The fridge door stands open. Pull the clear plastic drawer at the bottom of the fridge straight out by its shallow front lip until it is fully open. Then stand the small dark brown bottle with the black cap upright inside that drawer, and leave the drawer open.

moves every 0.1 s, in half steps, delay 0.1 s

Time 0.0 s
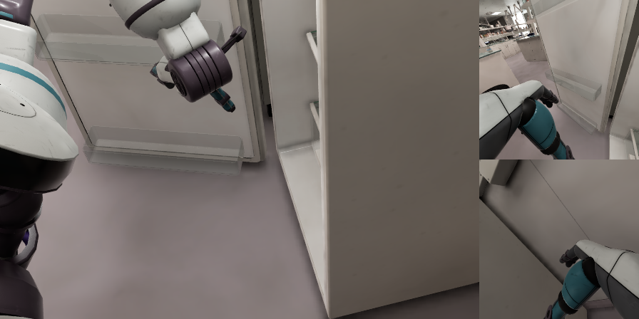C553 R593769367487530595599494516119t521486652i530630654m506630655e466778284 L452754484519595524579499439119t521513652i530370654m506370654e407633517

hold
Le491510506
Le482526511
Le476536514
Le474540515
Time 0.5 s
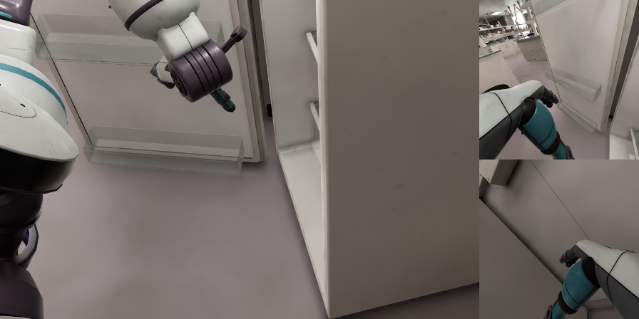C553 R593769367487530595599494516119t521486652i530630654m506630655e466778284 L452754484519595524579499439119t521513652i530370654m506370654e405636518

L502502502500502500500t500499501i500501501m500502500e478536512
L508512511503510495500t500495501i500505501m500505500e496506503
L516524520507520493500t500492501i500508501m500508500e523476492
L521532527507530491500t500489501i500509500m500510500e532464484
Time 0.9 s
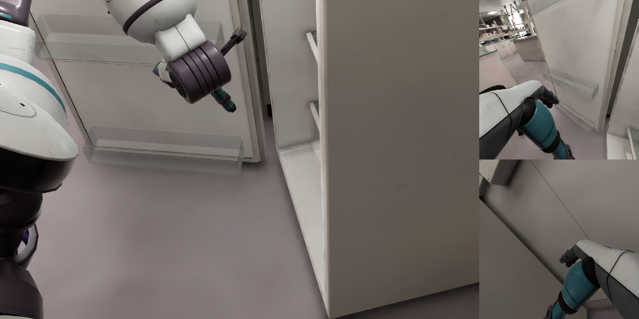C553 R593769367487530595599493516119t521486652i530630654m506630655e466778284 L453756486522595524576499435117t521511652i530376655m506373654e401642520

L523536530509534490500t500488501i500505499m500511500e519480493
L522536531508536488500i500503498m500511500e492510503
L522538531508536488500i500504499m500511500e476526512
L521536529506536489500t500499498i500507499m500511500e479518508
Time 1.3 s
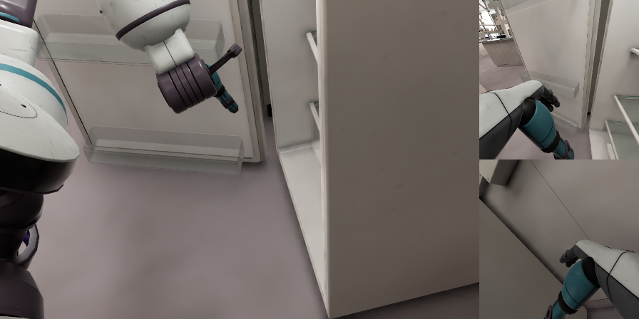C553 R594769367487530595599494516119t521486652i530630654m506630655e466778284 L458764492534592522557499418092t521497655i530384655m506386654e405638518

L519536527506536489500t500496499i500510500m500512500
L517534526508536488500t500492500i500511500m500512500
L517532526508536488500t500490500i500511500m500511500
L514532524506536489500t500489500i500511500m500505500
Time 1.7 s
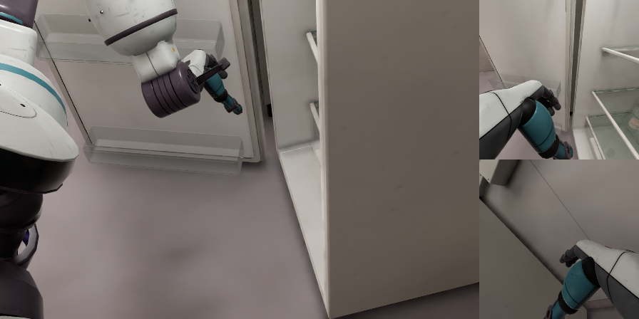C553 R593769367487530595599494516119t521486652i530630654m506630655e466778284 L463771498545588516534500406074t521492654i530396655m506401655e402641519

L514532522506536489500t500490500i500511500m500505500
L514530520506538489500t500490500i500505500m500504500e489506504
L511528518506538489500t500497500i500501500m500501500
L509526519506536489500t500494499i500506499m500504499
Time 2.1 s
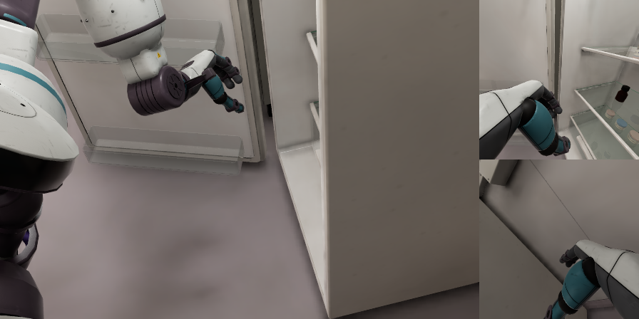C553 R593769367487530595599494516119t521486652i530630654m506630655e466778284 L466778502555583506507503400053t521480654i530407655m506408654e402642520

L509526515507536491500t500500499i500502500m500501500
L508524513507536491500t500497500i500502500
L506522513506536489500t500495500i500502500m500501500
L504522511506536489500t501486498i500509498m500504499
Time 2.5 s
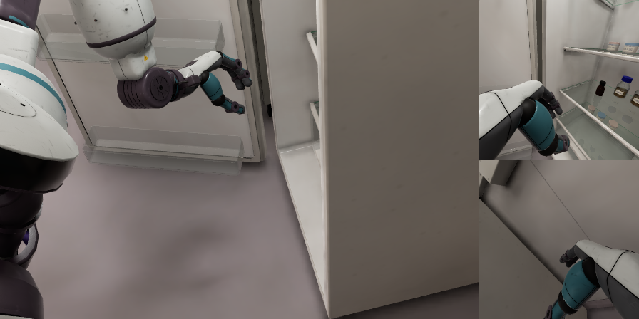C553 R593769367487530595599494516119t521486652i530630654m506630655e466778284 L468783505560580495480509402048t521478653i530409655m506409654e400644520

L502522510508536488500t500499500i500499500m500499500
L501520508508538488500m500499501
L501520506506538489500i500494501m500498501
L501518504506536489500
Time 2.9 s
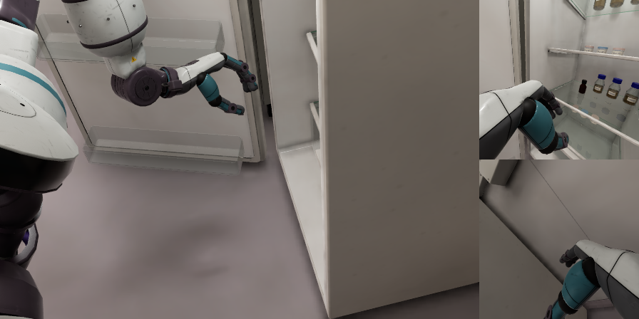C553 R593769367487530595599494516119t521486652i530630654m506630655e466778284 L469787506563576482455517412044t521474653i530410654m506409655e397648522

L498516502508536486500
L498516502508536486500
L500516502508534488500
L503518504510534488500
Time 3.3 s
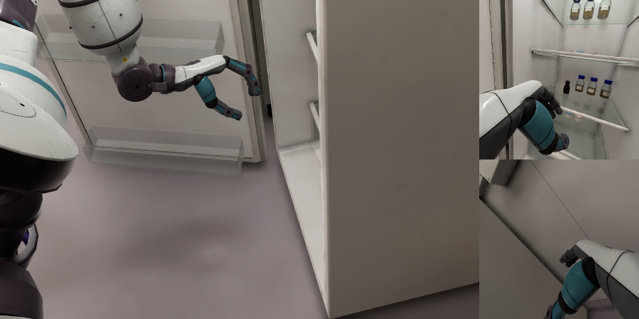C553 R593769367487530595599494516119t521486652i530630654m506630655e466778284 L469790506563572471438525426046t521476653i530409654m506409655e393654523

L507518503512534486500
L509520505513532484500
L511520506517530483500
L515520507519526481500
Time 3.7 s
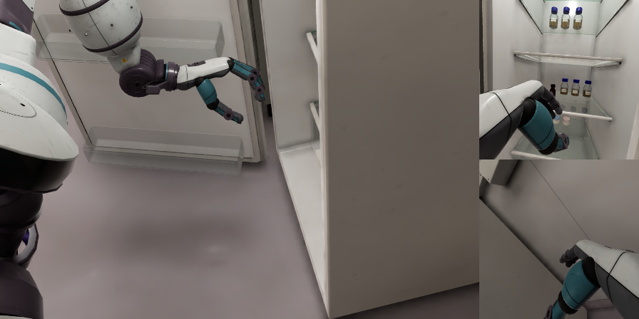C553 R593769367487530595599494516119t521486652i530630654m506630655e466778284 L470795507562569462424540449046t521476653i530409654m506409655e386663524

L517520507519524481500
L516520509519520481500
L518518511519514481500
L520520513521512478500
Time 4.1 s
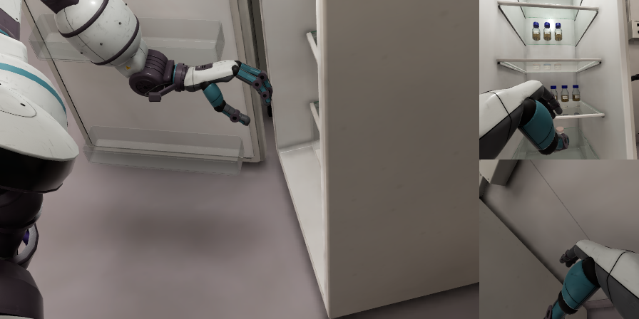C553 R593769367487530595599494516119t521486652i530630654m506630655e466778284 L474800508564566461423556469046t521476653i530409654m506409655e367681522

L527524514522510474500
L531528513523506470500
L532530511523502470500e489612461
L533530513521498470500e508602464
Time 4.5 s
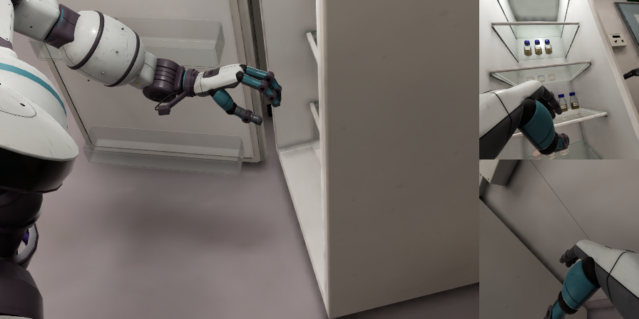C553 R593769367487530595599494516119t521486652i530630654m506630655e466778284 L480805511574558467435574485046t521476653i530409654m506409655e354707513

L535528512519494468500e515604459
L537530512519492466500
L537530512517488467500
L537530514515486467500
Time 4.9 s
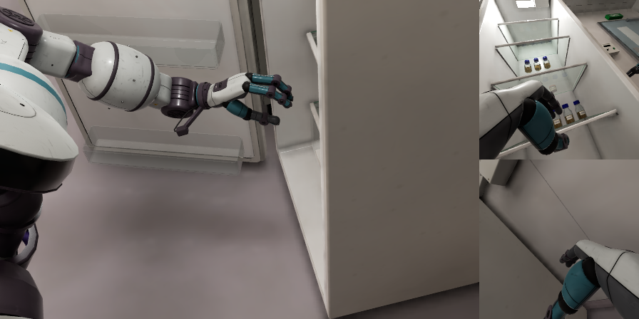C553 R593769367487530595599494516119t521486652i530630654m506630655e466778284 L489811514588543478455589495046t521476653i530409654m506409655e357729504

L535530514513484467500
L537530514509480470500
L537528514507480470500
L535526512505480473500
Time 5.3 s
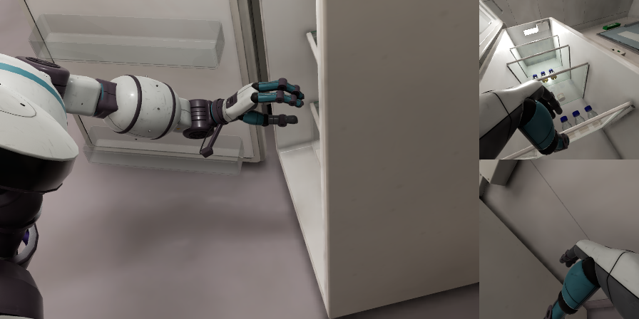C553 R593769367487530595599494516119t521486652i530630654m506630655e466778284 L497816518597522492477597499046t521476653i530409654m506409655e367751491

L530522509504482475500
L521516506501486484500
L511508504501492492500
hold
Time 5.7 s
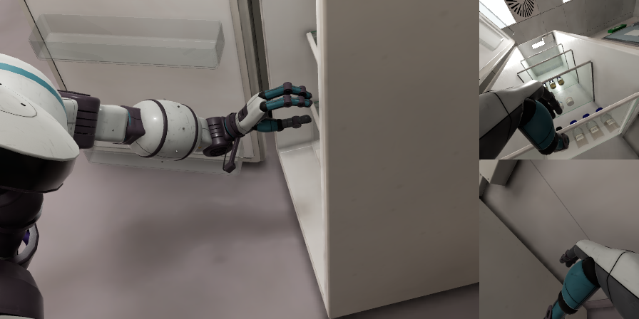C553 R594770367487530595599494516119t521486652i530630654m506630655e466778284 L502819520600507502493600500046t521476653i530409654m506409655e381764480

hold
hold
hold
hold
R500504500 L500504500
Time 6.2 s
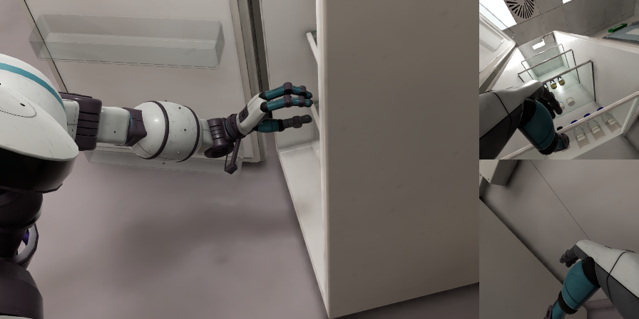C553 R593769367487530595599494516119t521486652i530630654m506630655e466778284 L503819520600506503494600500046t521476653i530409654m506409655e383765480

R500514500e500510498 L500512500e501508504
R500524500e499522496 L500522500e499516506
R498532500e499530494 L498530500500500502500e497524507
R500534500e501534496 L498536500e501530504
